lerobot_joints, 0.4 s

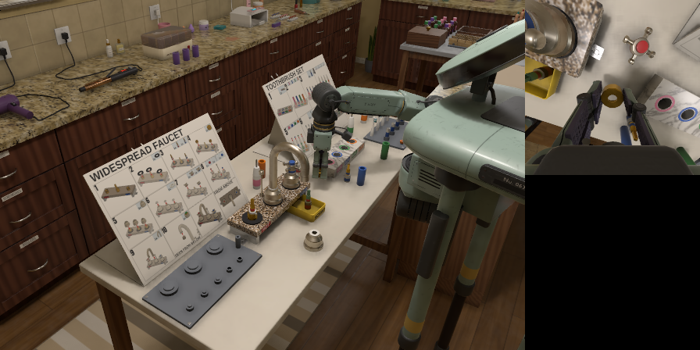R joints 66 102 -66 126 -66 101 -156, 577 -3 925, 0 0 -100, 65 -76 0, 34. Torso joints 580. Base. Camera -210 918 1664, 64 -55 -54, -65 -76 0
{"j1.pos": 65.9, "j2.pos": 101.8, "j3.pos": -66.4, "j4.pos": 125.8, "j5.pos": -66.4, "j6.pos": 101.4, "j7.pos": -156.0, "grip.pos": 28, "t1.pos": 579.7, "forward.pos": 0.0, "left.pos": 0.0, "turn_left.pos": 0.0}

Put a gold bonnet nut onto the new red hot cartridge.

{"j1.pos": 57.9, "j2.pos": 110.5, "j3.pos": -59.9, "j4.pos": 111.9, "j5.pos": -58.2, "j6.pos": 107.7, "j7.pos": -160.6, "grip.pos": 20, "t1.pos": 577.9, "forward.pos": 0.1, "left.pos": 0.0, "turn_left.pos": 0.0}
